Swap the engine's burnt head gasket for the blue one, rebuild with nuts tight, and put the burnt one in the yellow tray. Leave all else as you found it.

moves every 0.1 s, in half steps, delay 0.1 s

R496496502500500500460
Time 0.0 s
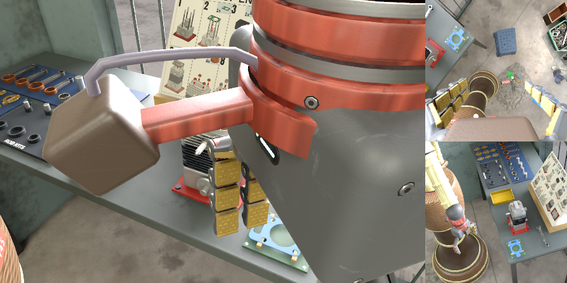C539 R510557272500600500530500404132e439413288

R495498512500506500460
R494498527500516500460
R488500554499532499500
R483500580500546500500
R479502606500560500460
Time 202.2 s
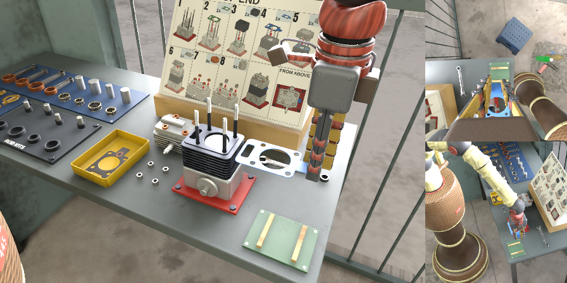C539 R541584342501600500453501412024e468443322

R459434544
R447464560
R432486579
R424494588
R428496581501500501500
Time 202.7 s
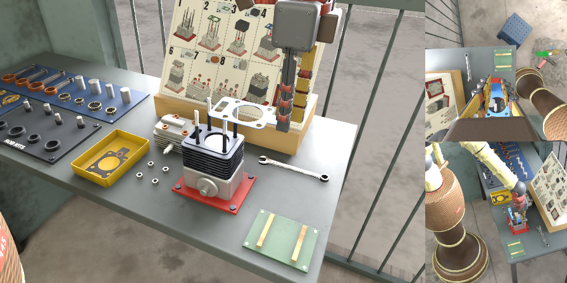C539 R528573357501600499453500412024e457432327

R440498565
R462504541
R478514521
R490522507
R496522502
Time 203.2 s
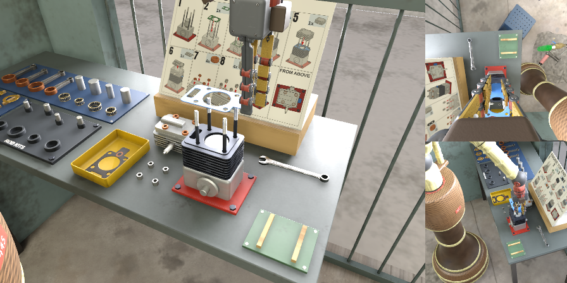C539 R517576370500600500453500412024e452431335

R497512500
hold
hold
hold
hold
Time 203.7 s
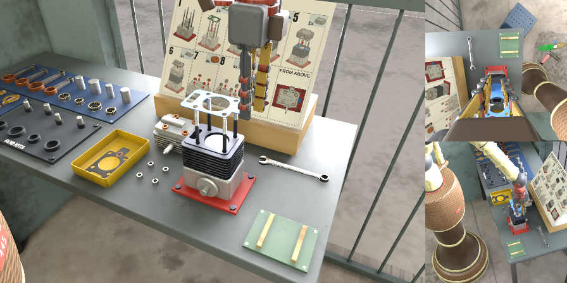C539 R517578370500600500453500412024e452432336

hold
hold
hold
R498498496
R500500494
R500504494500502500500
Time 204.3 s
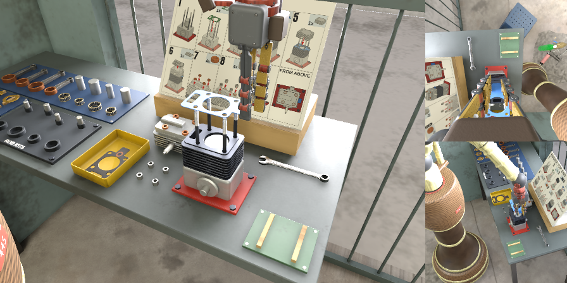C539 R517578370500600500453500412024e453432336

R500506494
R498506496
R500504497
R499502499
R499504499
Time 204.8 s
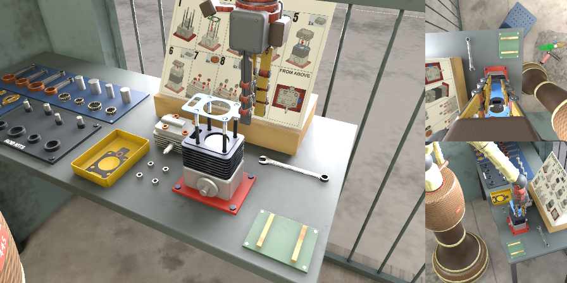C539 R518580370500600500452500412024e454433336

R499508499
R499510499
R498512496
hold
R498502496
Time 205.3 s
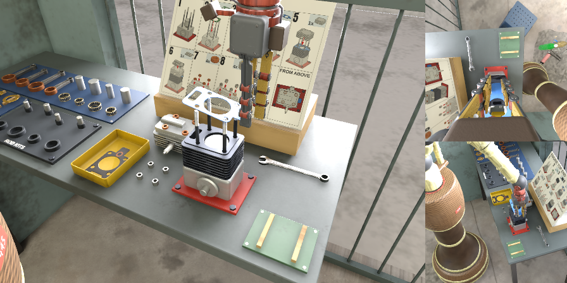C539 R518582370499600500452500412024e455435336

hold
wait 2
R497492497
R497484497
R497476497
R497474497
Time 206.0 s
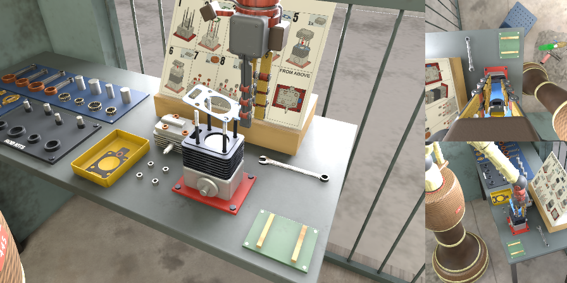C539 R518581370500600500452500412024e454434336

hold
hold
R500498497
hold
hold
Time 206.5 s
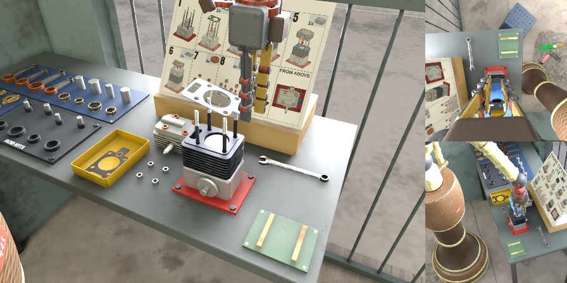C539 R518578370500600500452500412024e453432336

hold
hold
R509496484500500497500
R524496465498500496500
R546494439497500494500
R562494418495500490500
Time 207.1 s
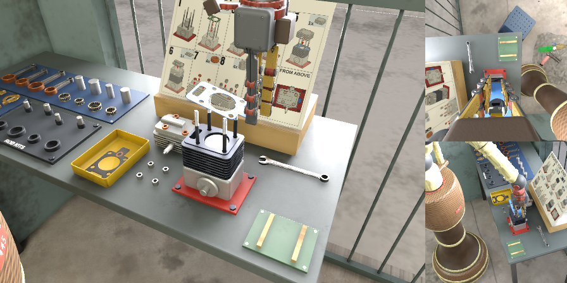C539 R521578366502600499452500412024e453432334

R577494402494500486500
R581496395492500485500
R581502398491500486500
R574518405489500485500
R558550425491502483500
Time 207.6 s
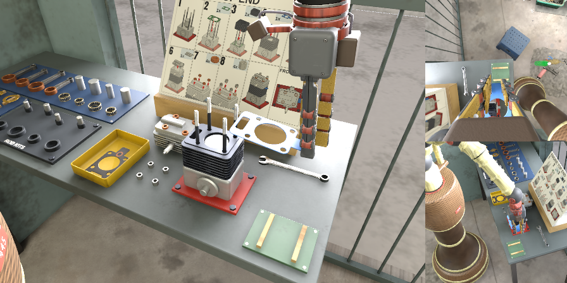C539 R542579340513599493452500412024e462436323

R537582448492500485500
R519608474492500488500
R505624491495500490500
R497632500
R496628502
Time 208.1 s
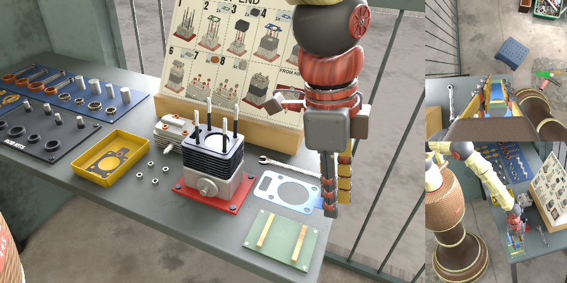C539 R548606333520597488451499413024e472455324

R497608500500498497500
R497586500
R496560499
R496538499
R497516500
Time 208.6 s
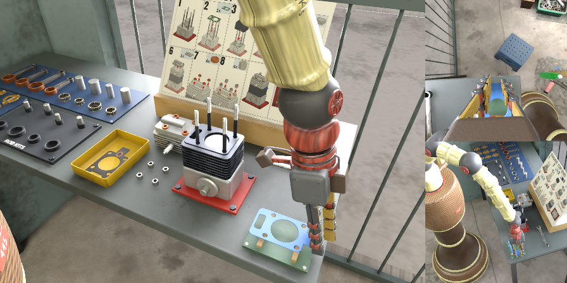C539 R548626333521597488452500412024e477470325

hold
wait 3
R497498497
R497500497
R499504499
R499504499
